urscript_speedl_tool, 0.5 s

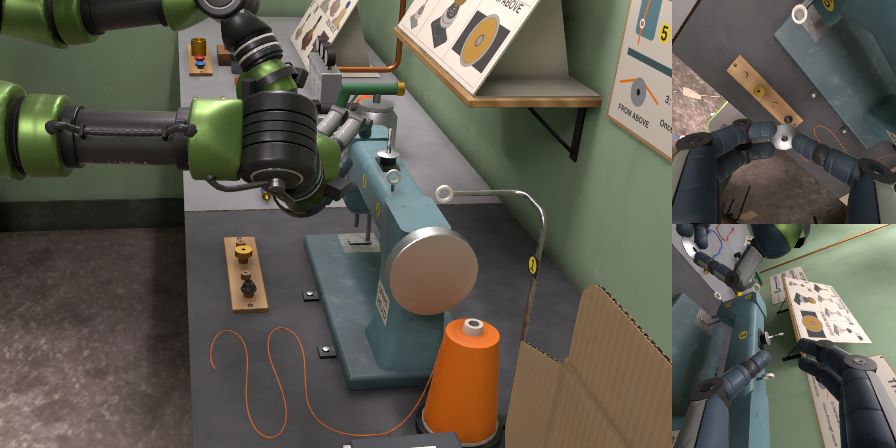R 34 351 938, 40 5 92, 21 -98 -4, 29, tips 0 -24 145, 12 23 146, -12 23 146. L -73 435 1066, 1 100 0, 79 -1 -62, 14, tips 0 16 129, 12 -15 130, -12 -15 130. Base. Camera 618, 2 44 90, 100 -5 0

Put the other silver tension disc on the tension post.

speedl(in_tool([0.000, 0.000, 0.000, 0.00, 0.00, 0.00]), a=5) # right
rq_move(195) # right
set_thumb([0.000, 0.000, 0.000]) # right
set_index([0.000, 0.000, 0.000]) # right
set_middle([0.000, 0.000, 0.000]) # right
speedl(in_tool([0.077, 0.113, -0.171, -0.01, 0.01, 0.33]), a=5) # left
rq_move(255) # left
set_thumb([0.000, 0.000, 0.000]) # left
set_index([0.000, 0.000, 0.000]) # left
set_middle([0.000, 0.000, 0.000]) # left
set_base([0.000, 0.000, 0.000])
